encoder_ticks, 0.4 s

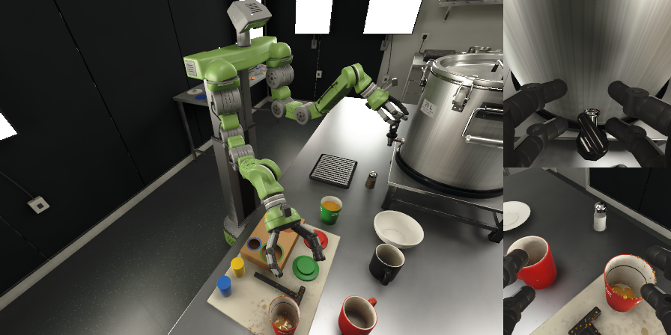R joints 31 5 68 47 20 -70 109, 675 -544 201, 75 -43 -51, -50 -87 0, 98, tips 18 -57 147, 18 57 146, -18 57 147, -18 -56 147. L joints -10 9 73 61 19 -110 137, 689 164 318, 80 15 -58, 18 -98 0, 33, tips 18 25 146, 18 -25 147, -18 -25 147, -18 25 147. Torso joints 708. Base. Camera 823 -826 751, -56 56 -60, 75 66 -8
2397,2104,2817,2585,2281,1246,3286,98,18,-57,147,18,57,146,-18,57,147,-18,-56,147,1935,2155,2873,2746,2260,801,3612,33,18,25,146,18,-25,147,-18,-25,147,-18,25,147,708,0,0,2048

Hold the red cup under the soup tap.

2451,2111,2742,2565,2263,1352,3232,98,18,-57,147,18,57,146,-18,56,147,-18,-57,147,1935,2155,2873,2746,2260,801,3612,34,18,25,146,18,-25,146,-18,-25,146,-18,24,146,708,0,0,2048
